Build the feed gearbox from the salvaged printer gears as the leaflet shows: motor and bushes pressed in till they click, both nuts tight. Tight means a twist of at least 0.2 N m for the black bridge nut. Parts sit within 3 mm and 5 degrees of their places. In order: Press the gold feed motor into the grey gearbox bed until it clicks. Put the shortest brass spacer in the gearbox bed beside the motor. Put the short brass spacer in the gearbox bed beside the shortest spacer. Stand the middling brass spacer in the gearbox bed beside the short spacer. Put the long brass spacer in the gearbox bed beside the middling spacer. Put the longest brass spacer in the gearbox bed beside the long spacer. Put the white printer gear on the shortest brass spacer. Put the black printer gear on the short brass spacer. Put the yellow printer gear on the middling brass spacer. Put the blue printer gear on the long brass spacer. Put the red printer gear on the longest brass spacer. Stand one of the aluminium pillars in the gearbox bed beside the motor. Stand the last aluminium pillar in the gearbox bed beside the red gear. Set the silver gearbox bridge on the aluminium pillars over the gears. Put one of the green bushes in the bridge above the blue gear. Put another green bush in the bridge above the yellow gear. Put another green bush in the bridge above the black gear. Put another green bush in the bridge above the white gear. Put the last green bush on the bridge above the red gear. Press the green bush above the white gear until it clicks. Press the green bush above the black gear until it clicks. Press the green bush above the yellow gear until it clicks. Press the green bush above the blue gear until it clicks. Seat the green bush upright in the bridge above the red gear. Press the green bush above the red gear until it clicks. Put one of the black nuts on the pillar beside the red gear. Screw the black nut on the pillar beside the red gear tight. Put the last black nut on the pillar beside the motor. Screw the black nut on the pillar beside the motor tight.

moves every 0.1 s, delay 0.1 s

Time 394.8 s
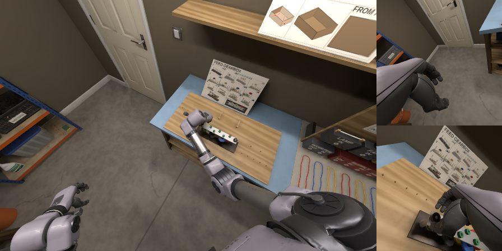C562 R523684357500600499552501585032t515522624i523570625m505569625r488542562l473538557e540647261 L381666248500600500549500413044t515482624i523424626m505424625r487424622l466423609e424637154 E471562

R499498499501445501500
R499498499501444501500
R499499498501444501500
R499498498501443501500
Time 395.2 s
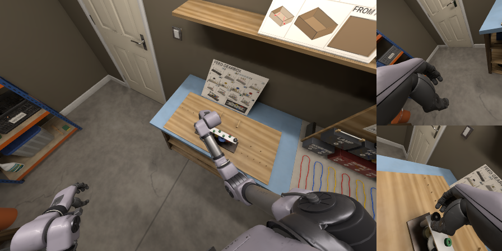C562 R523684356501600499476501597031t515524625i523570625m505570626r489540566l473538559e556651259 L381666248500600500549500413044t515482624i523424626m505424625r487424622l466423609e423637154 E471562

R500498498501444502500
R501498499501444502500
R501498499500443502500
R501498499500444501500
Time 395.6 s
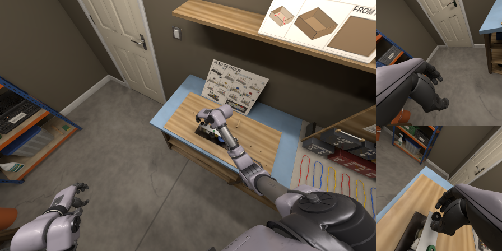C562 R523684355501600500414501551031t515524625i523570625m505570626r489540566l473538559e572647270 L381666248500600500549500413044t515482624i523424626m505424625r487424622l466423609e424637154 E471562

R501498500500444501500
R501498500500445501500
R501498500499444501500
R501499500499445501500
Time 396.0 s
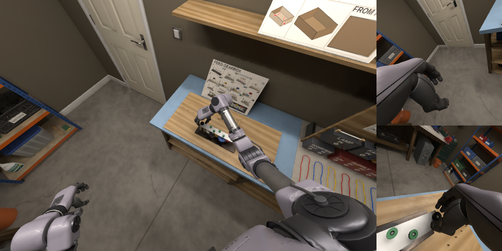C562 R524684355501600501403501474031t515524625i523570625m505570626r489540566l473538559e568638287 L381666248500600500549500413044t515482624i523424626m505424625r487424622l466423609e424638154 E471562

R500499501500447501500
R499502500500465500500
R499506500
R501507499
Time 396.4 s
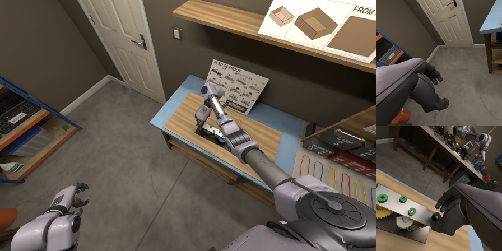C562 R524684355499600500440500420031t515524625i523570625m505570626r489540566l473538559e552626299 L380666248499600500549500413044t515482624i523424626m505424625r487424622l466423609e424638154 E471562

hold
hold
hold
hold
R499500502
